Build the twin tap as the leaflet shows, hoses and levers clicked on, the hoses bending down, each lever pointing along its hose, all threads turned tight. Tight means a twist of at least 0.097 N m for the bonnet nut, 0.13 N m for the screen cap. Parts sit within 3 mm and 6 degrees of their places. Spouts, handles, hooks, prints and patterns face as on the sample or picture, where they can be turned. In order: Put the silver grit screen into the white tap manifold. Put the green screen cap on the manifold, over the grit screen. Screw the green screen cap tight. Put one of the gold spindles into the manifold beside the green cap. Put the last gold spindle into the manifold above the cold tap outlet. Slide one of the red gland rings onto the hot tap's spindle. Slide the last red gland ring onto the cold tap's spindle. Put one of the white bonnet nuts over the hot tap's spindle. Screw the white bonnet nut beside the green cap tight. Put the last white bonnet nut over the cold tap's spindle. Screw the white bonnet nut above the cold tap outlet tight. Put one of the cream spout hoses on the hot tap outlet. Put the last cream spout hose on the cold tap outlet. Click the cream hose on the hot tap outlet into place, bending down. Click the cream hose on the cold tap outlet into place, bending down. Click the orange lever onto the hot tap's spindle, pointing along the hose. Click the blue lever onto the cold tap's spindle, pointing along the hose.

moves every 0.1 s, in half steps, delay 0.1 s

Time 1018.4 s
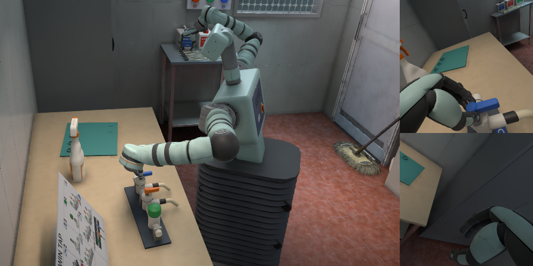C529 R494657733500600500403500525029t513518605i520560605m505560605e578645753 L462712541530592524561501421011t513474604i520451605m506451605e530650499

Lt503476491m499508497
Lm499507497
Lt503477491
hold
L502506498500498500500t503475489i498516493
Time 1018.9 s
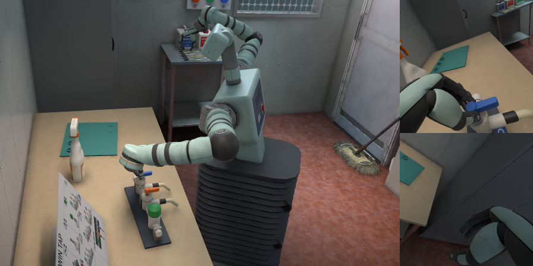C529 R494657734500600500403500525029t513518605i520560605m505560605e578645753 L462712541530592524561501421010t513474604i519451606m505452605e529650499

L502508500t502474489i498517493m500507497
L502510500
L502512500
L502512500
L502512502t502474489i495513495m499510495
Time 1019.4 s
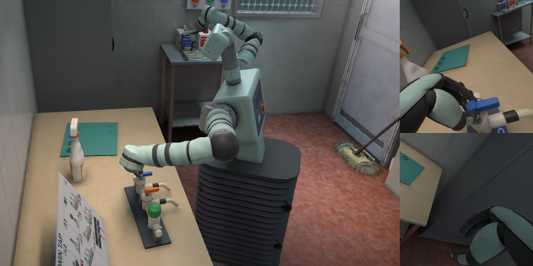C529 R494657733500600500403500525029t513518605i520560605m505560605e578645753 L462713541529592524562501422009t513473604i523452605m506452604e529650499

hold
hold
L502506502
L502504500t502476490i496513495m499508497
L502498500
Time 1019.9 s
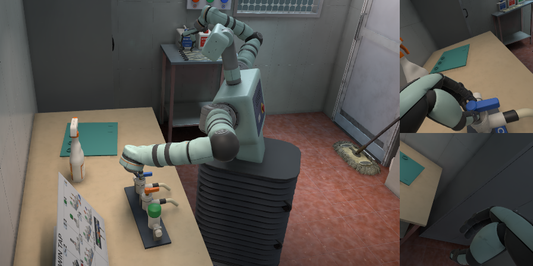C529 R494657733500600500403500525029t513518605i520560605m505560605e578645753 L462713541530592524562501421009t513473604i522451606m505453603e529650499

L502494502t502477491i496513495
L502492502
L502490502
Lt503479492
hold
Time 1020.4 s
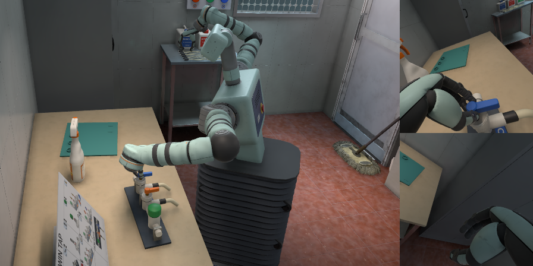C529 R493657733501600500403501525029t513518605i520560605m505560605e578646753 L462712541530592524562500421009t512473604i521450606m504452605e530650499

Lt503479492
hold
hold
L502492502500496500500
L502492500500492500500
L502492500500490500500
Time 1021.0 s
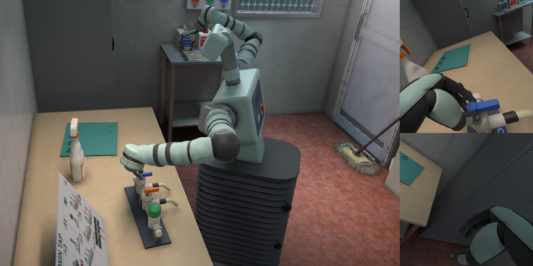C529 R493657733500600500403500525029t513518605i520560605m505560605e578646753 L462712541529592525564500423009t512473604i521450606m504452605e531650499

L502492502500490500500i497513495m501510494
L502492502500492500500
hold
L502492502
hold
